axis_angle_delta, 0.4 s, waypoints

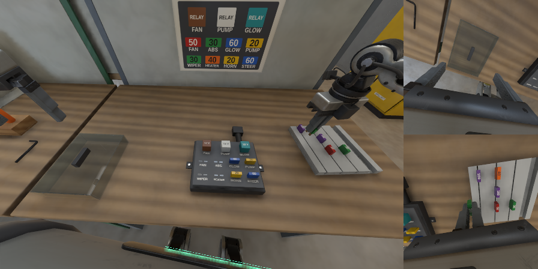R 469 -297 100, 1 0 -100, 28 -96 0, 8. L 270 411 224, 0 0 -100, 26 -97 0, 110. Base. Head 9 50. Camera 116 12 417, 64 10 -76, 16 -99 0

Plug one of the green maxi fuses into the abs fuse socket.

right position: -4.3 8.8 1.3; rotation: 0.01 0.01 1.00 25.5; gripper: 0.0
left position: 0.0 0.0 0.0
base: 0.0 0.0 0.0
head: -0.1 0.0
